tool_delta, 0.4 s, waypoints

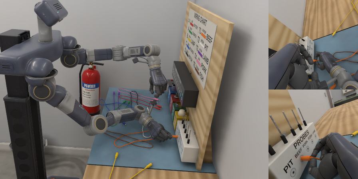R 244 740 1060, 87 43 -22, -11 -26 -96, 0, tips 16 37 106, 19 54 108, 7 45 64, -10 43 56, -22 41 51. L 140 554 1154, -1 100 3, -37 -4 93, 10, tips 18 -29 106, 18 -64 108, 6 -43 74, -10 -40 66, -21 -39 60. Base. Camera 786, 3 41 91, 100 -7 0

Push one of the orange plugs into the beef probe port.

R500500498500500500512t502491502i499513499m499499511r500498511l500498506 L500501500500500500501t500500500i500500499m499500500r500500500l500500500 B500500500
